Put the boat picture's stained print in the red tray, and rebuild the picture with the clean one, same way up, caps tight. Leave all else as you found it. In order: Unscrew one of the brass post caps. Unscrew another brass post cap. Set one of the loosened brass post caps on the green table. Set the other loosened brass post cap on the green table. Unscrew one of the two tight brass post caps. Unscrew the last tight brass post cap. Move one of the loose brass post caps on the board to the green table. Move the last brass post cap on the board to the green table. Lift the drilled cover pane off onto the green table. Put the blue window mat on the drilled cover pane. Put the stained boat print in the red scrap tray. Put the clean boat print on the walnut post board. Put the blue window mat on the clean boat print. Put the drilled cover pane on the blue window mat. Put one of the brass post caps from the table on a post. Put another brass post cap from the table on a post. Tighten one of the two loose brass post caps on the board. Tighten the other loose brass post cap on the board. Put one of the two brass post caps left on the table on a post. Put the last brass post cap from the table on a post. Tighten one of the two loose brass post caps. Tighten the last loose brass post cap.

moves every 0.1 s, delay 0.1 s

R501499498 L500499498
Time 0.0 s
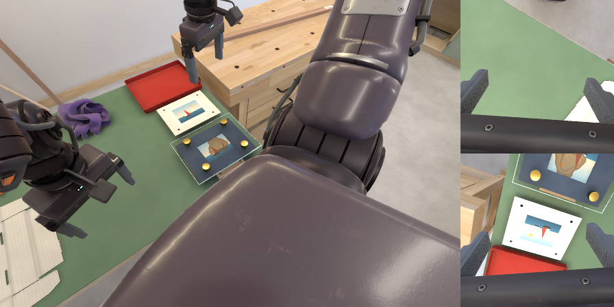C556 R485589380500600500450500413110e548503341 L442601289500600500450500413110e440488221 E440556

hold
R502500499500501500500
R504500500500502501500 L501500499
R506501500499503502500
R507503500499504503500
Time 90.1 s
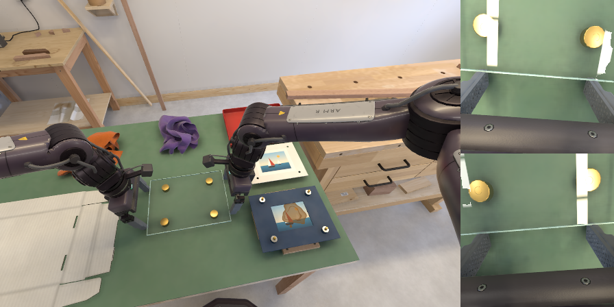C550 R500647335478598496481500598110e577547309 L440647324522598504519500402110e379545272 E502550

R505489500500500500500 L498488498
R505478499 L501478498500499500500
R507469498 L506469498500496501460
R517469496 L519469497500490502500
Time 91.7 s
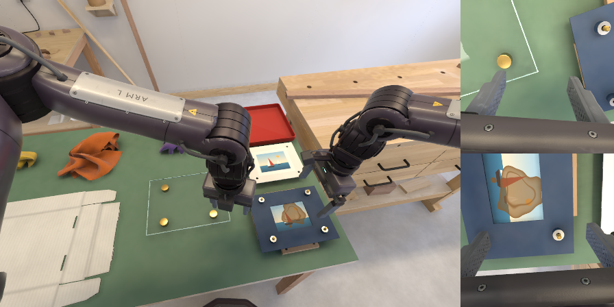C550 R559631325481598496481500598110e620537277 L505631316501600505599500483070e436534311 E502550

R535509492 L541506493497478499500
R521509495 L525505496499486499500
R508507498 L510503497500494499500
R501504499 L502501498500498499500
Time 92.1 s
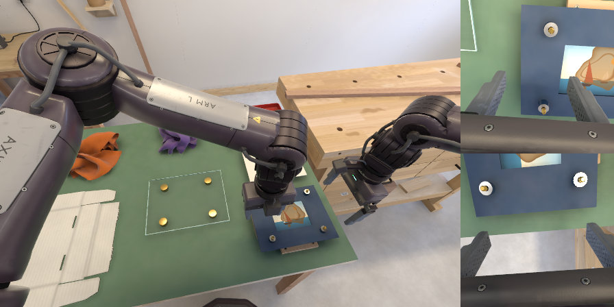C550 R574634323482598496481500598110e625540268 L523633313500600500599500517070e454535312 E502550

L499500500
L499500499500500500500
hold
L500500499500500500491
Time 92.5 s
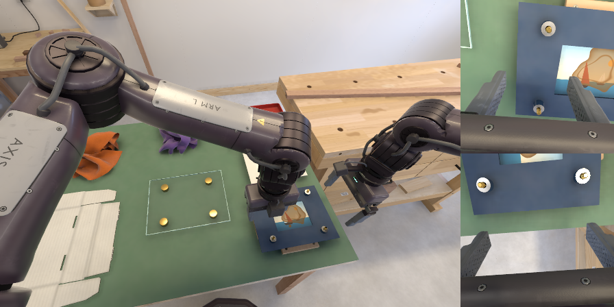C550 R575636323483598496481500598110e625540267 L524634313500600500598500519070e456536312 E502550

L499502500
R499499499 L498506499
L498511499
L499515499
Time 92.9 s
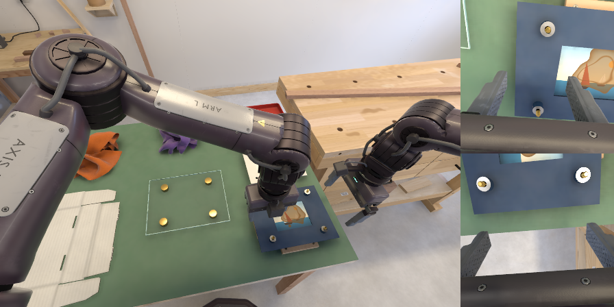C550 R575636323483598496481500598110e625540267 L524636313500600500598500519061e456538312 E502550

L500514499
L500511499
L499507498
L498504499
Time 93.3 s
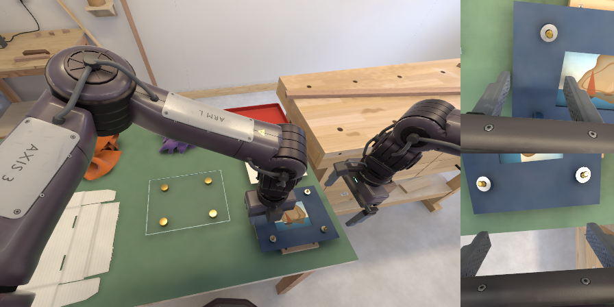C550 R575636323483598496481500598110e625540267 L524642313500600500598500519061e457541312 E502550

hold
hold
L499499499500500500497
hold
hold
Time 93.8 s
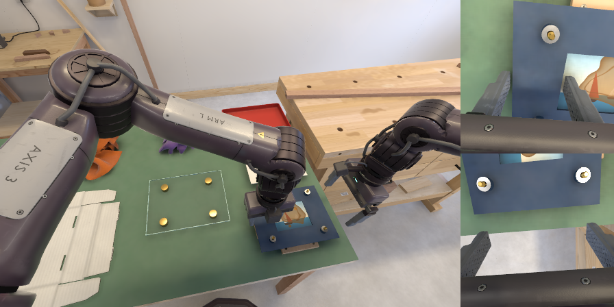C550 R575636323483598496481500598110e625540267 L524642313500600500598500519061e457541312 E502550

L499499499501500500494
hold
hold
L499499499500500500494
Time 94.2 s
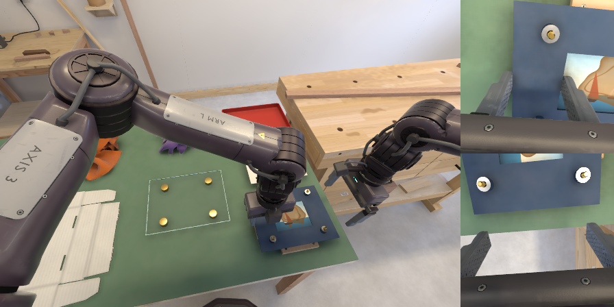C550 R575636323483598496481500598110e625540267 L524642313500600500598500519056e457541312 E502550

hold
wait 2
L499498499
L499496499
L499492499
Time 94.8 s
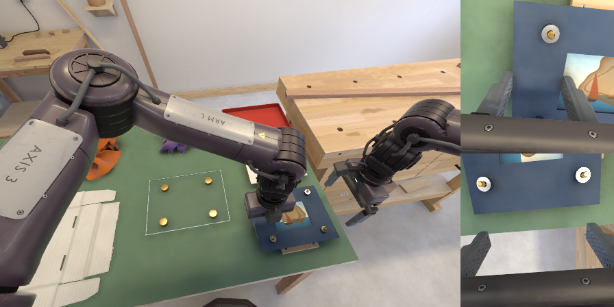C550 R575636323483598496481500598110e625540267 L524642313500600500598500519055e457541312 E502550

L499489499
L499487499
L500485499
L499483499
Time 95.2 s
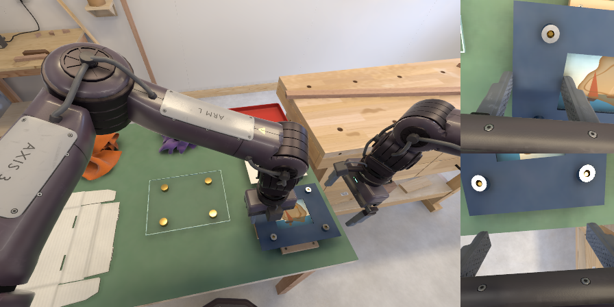C550 R575636323483598496481500598110e625540267 L524638313500600500598500519055e456539312 E502550

L499481499
L499484499
L499488499
L499493499
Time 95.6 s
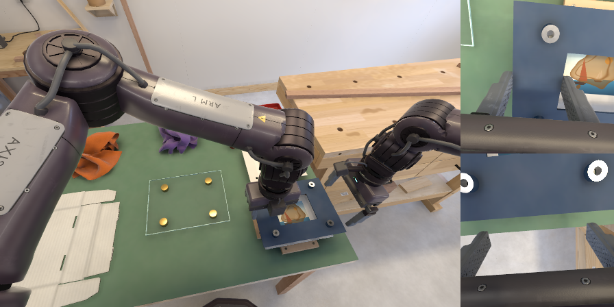C550 R575636323483598496481500598110e625540267 L524631313500600500598500519055e455535312 E502550

hold
hold
L497499500
L495499500
